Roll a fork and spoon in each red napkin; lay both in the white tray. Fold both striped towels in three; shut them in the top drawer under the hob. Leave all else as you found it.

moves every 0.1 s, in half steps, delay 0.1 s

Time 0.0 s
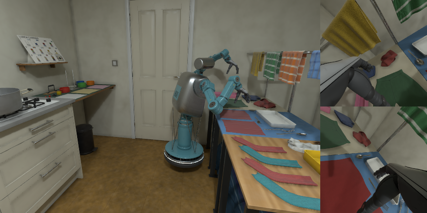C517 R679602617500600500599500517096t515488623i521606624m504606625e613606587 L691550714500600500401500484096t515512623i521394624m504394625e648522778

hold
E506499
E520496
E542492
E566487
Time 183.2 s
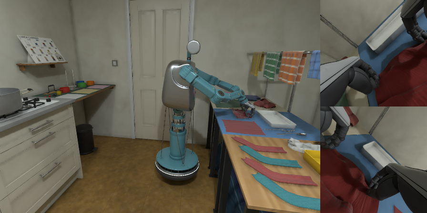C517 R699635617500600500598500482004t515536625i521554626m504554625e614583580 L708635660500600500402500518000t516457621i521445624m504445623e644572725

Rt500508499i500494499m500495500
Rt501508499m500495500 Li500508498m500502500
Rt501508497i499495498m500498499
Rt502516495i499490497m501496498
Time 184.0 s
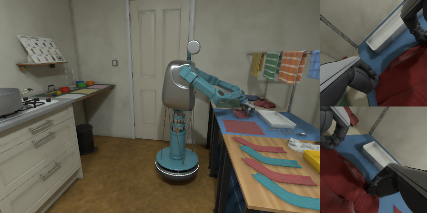C517 R699635617500600500598500482000t514539625i521550625m505549626e614583580 L708635660500600500402500518000t516456621i521446624m504446624e644572725

Ri498486494 Li500509497
hold
hold
Lm500503499
Ri496489495
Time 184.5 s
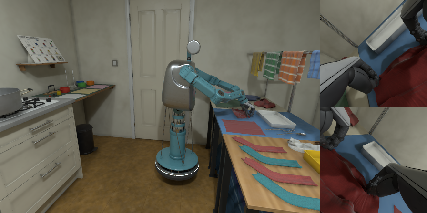C517 R699635617500600500598500482000t514540625i524547625m505549626e614583580 L708635660500600500402500518000t516456621i521448624m504446624e644572725

hold
Lt502490497
Ri494492496
Lm501503499
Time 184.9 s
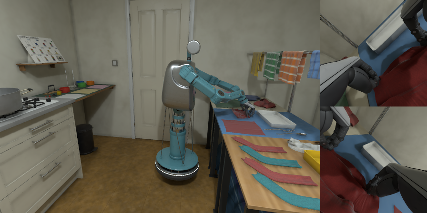C517 R699635617500600500598500482000t514540625i525545624m505550626e614583580 L708635660500600500402500518000t515455621i521448624m504447624e644572725

Ri496491495 Lt502490496i499509496m501504498
Ri499488495
hold
Ri496490495
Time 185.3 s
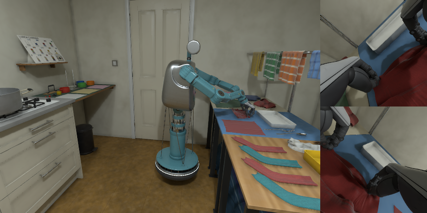C517 R699635617500600500598500482000t513540625i525545624m505550626e614583580 L708635660500600500402500518000t515455622i522448624m505446624e644572725

Ri495492496
hold
Ri497490495
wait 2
R500502498 L498504500
R500498498 L498500502
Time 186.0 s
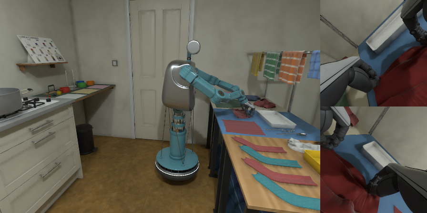C517 R699635617500600500598500482000t513541625i523546624m505550626e614583580 L708635660500600500402500518000t515455622i522448624m505446624e644572725

R496490499 L496492503
R494480499 L492482503e504486511
R490474500 L491474504
R490472502 L488474502t502490496
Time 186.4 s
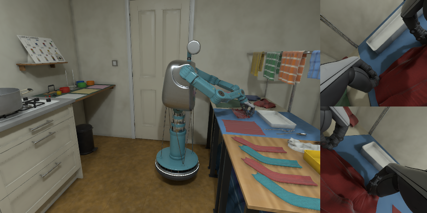C517 R698633617500600500598500482000t513541625i523546624m505550626e613582579 L707633661500600500402500518000t515455622i522448624m505446624e645570726

R486474503 L488474502
R484474503 L486472503
R482476501500500502500 L484474503
R480478504 L482476503
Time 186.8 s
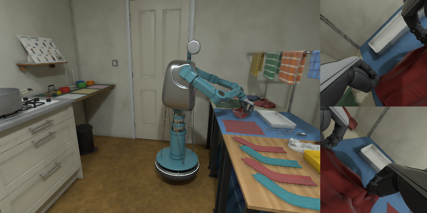C517 R695627617500600500598500482000t513541625i523546624m505550626e613582576 L705627661500600500402500518000t515455622i522448624m505446624e645568730

R478480504 L481480506
R476482504 L476482504
R476484504 L476486504
R476488504 L476488504
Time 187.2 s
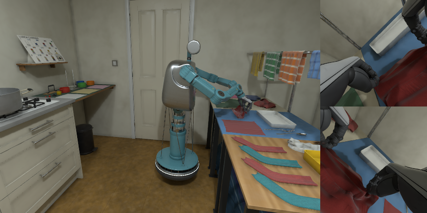C517 R690622618500600500598500482000t513541625i523546624m505550626e612582574 L700623662500600500402500518000t515454622i522448624m505446624e645567733

R480492504 L480494504
R484496503 L486496503
L492498501
R496500501
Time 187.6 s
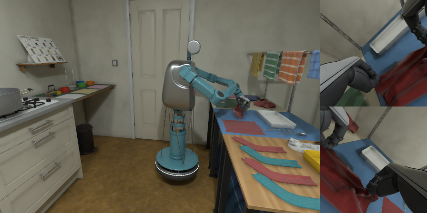C517 R686620619500600500598500482000t513541625i523546624m505550626e610583572 L696621663500600500402500518000t515455622i522448624m505446624e644567736

hold
R500500500 L500502500
hold
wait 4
R498498500 L496496501
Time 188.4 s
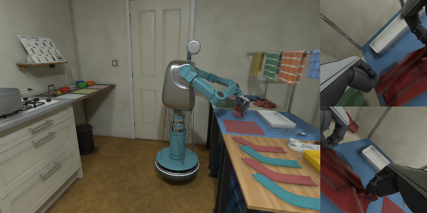C517 R686620619499600500598501482000t513541625i523546624m505550626e610583572 L696621663499600500402499518000t515455622i522448624m505446624e644567736

R494494499 L494494503
R491490498 L491490506
R487488498 L489488506
R487488498 L489486506
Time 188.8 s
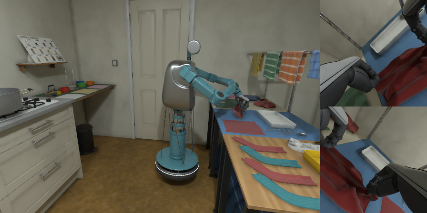C517 R684619619499600500598501482000t513541625i523546624m505550626e610583571 L694619663499600500402500518000t515454622i522448624m505446624e644566737

R487488496 L489486506
R487488496 L487486506e502488510
R487488498 L487486504
R489490498 L491488506
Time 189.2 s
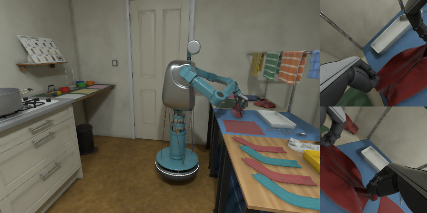C517 R682616618500600500598501482000t513541625i523546624m505550626e609583570 L692616665500600500402500518000t515455622i522448624m505446624e644565739

R492492499 L492492503
L496496503
hold
hold
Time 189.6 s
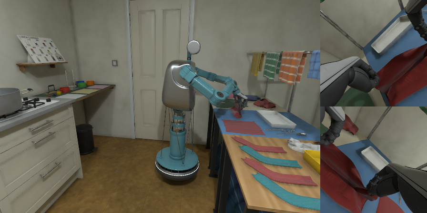C517 R680615618499600500598501482000t513541625i523546624m505550626e609583569 L690615665500600500402500518000t515454622i522448624m505447624e644564740

hold
R496500499 L494502501
R490502500 L490502502
R484504501 L484504503
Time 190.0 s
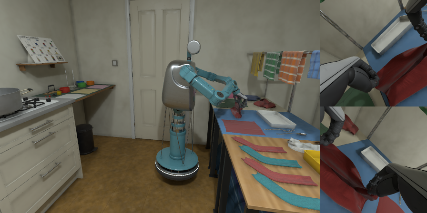C517 R680615618499600500598501482000t513541625i523546624m505550626e609583569 L690615665499600500402499518000t515454622i522448624m505447624e644564740

R480504504e492502489 L478504504
R476506504 L474508505
R472508505 L475510507
R472510505 L473512507
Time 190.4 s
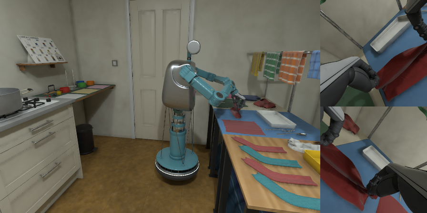C517 R675616619500600500598500482000t513541625i523546624m505550626e607583567 L685616666500600500402500518000t515454622i522448624m505447624e643565742

R474512505 L472512505
R476514502 L474514505
R476516504 L476516504
R476520504 L478520504
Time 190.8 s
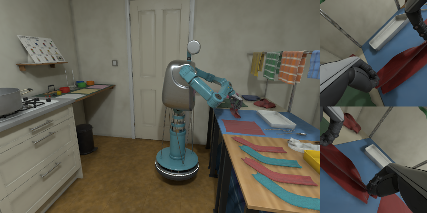C517 R670619620499600500598501482000t513541625i524546624m505550626e604586566 L679619667500600500402500518000t515454622i522448624m505447624e641567744

R478520504 L480522504
R482522503 L480522504
R484522503 L482524503
R484526503 L484526503e494508503
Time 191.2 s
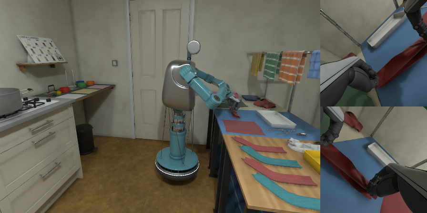C517 R666623621499600500598501482000t513541625i523546624m505550626e601588566 L675623668499600500402499518000t515454622i522448624m505447624e640570745

R486526501 L486526503e496506503
R490524500 L490526502
R492522501 L492524501
R494518501 L494518501
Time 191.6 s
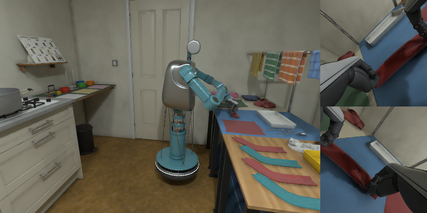C517 R663628621499600500598501482000t513541625i524546624m505550626e598591565 L672629668499600500402499518000t515454622i522448624m505447624e639572746

R496514501 L496512503
hold
L500504500
hold
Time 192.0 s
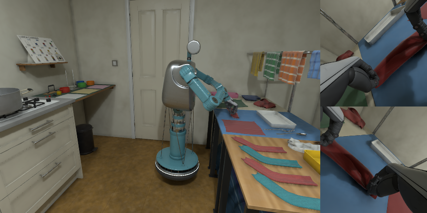C517 R662630621499600500598501482000t513541625i524546624m505550626e597592565 L672631669499600500402499518000t515454622i522448624m505447624e638573746

L500500500
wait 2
R500506500 L500506500
R498510498 L500512500
R496514501 L498516500
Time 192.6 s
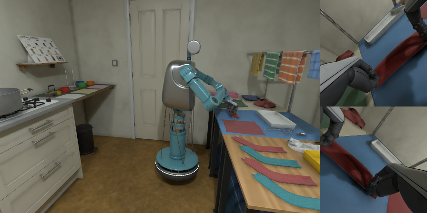C517 R662631622499600500598501482000t513541625i524546624m505550626e597592565 L672631669499600500402499518000t515454622i522448624m505447624e638574746

R498512500 L498514500
R498508500
L500504500
R500500498
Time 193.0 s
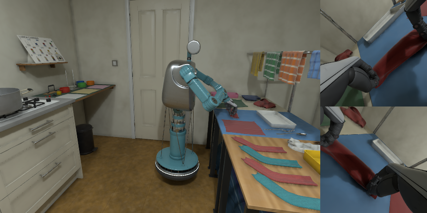C517 R662633622499600500598501482000t513541625i524546624m505550626e596593566 L671634669499600500402499518000t515454622i522448624m505447624e637575745

hold
L500500502
Lt502492497i499507497m500503499
Lt501502500i499499499m500497500
Lt500512502i500491501m500491501
Lt500516503i500489501m500489501
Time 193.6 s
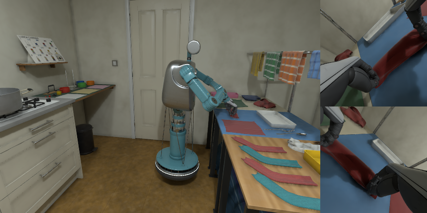C517 R662633622499600500598501482000t513541625i524546624m505550626e596593566 L671634669499600500402499518000t515455622i522447624m505446624e637575746

Li500490501
hold
hold
hold
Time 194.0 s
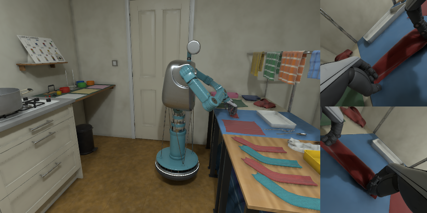C517 R662633621499600500598501482000t513541625i523546624m505550626e596593565 L672634669499600500402499518018t515470625i521436625m505436625e637575746

hold
Li499499501
Lm499500501
Lm499500500
Li500499500
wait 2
L496494501
L492486501
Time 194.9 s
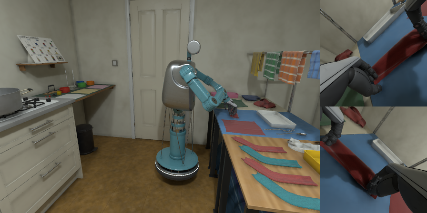C517 R662633621499600500598501482000t513541625i523546624m505550626e596593565 L671634669499600500402499518020t515471625i521435626m504436625e637575746

L492476501
L492470501i500501500
L495466497
L501464494
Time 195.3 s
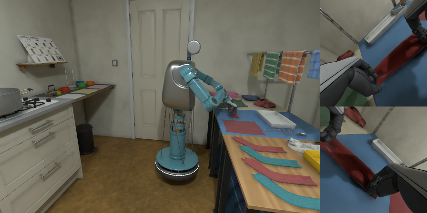C517 R662633621499600500598501482000t513541625i523546624m505550626e596593565 L670629669500600500402500518020t515471625i521435626m504436625e637574747

L506466487e514482489
L509470484
L512476486
L508484490
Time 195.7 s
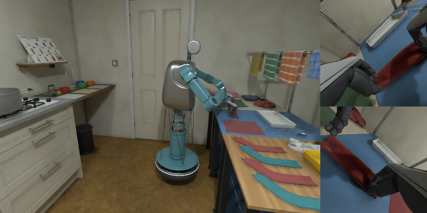C517 R662633621499600500598501482000t513541625i523546624m505550626e596593565 L671622666499600500402499518020t515471625i521436626m504436625e640570745

L505492495
hold
hold
hold
L504500499500506500500t500494500i500506500m501505500
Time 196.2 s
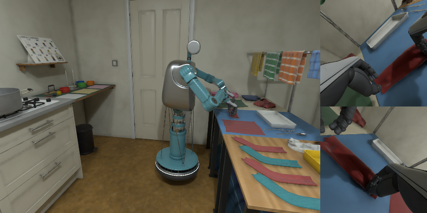C517 R662633621499600500598501482000t513541625i523546624m505550626e596593565 L672621665499600500402499518020t515471625i521436626m504436625e641569743

R500498500 L508498499500512500500
R500496500e505494495 L512496498500518500500t500494500i500506500m500505500
R500494500 L513494496500524500500t500494500i500507500m500505500
R500492500 L517494495500530500500t500494500i500506500m500505500
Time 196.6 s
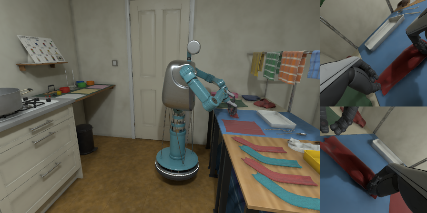C517 R662633621499600500598501482000t513541625i523546624m505550626e596592565 L673620665499600500403499526009t515465625i521441626m504440625e641568745

R500492500 L519494492500532498500t500494499i500507499m500505500
R500492500 L517494491498534500500t500495499m500505500
R500492500 L517496491498534500500i500502500m500503500
R502492500 L517496491500534500500t501494498i500504498m500501499e505478505
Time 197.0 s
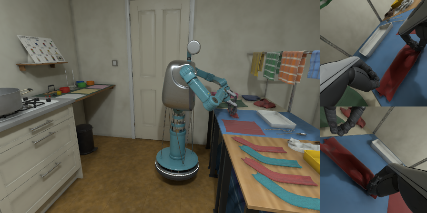C517 R662631621499600500598501482000t513541625i523546624m505550626e597592565 L677619663500600500412500547000t515459624i521448625m504446625e641566747

R502494500 L515498491500534500500t501488496i499509497m500502498
R500494498 L516498489500534500500t502482493i499513494m500504497
R500492500 L514500489500534500500t501489496i499508497m500502499
R502492500 L514498489500534500500t501498500i500503499m500499501
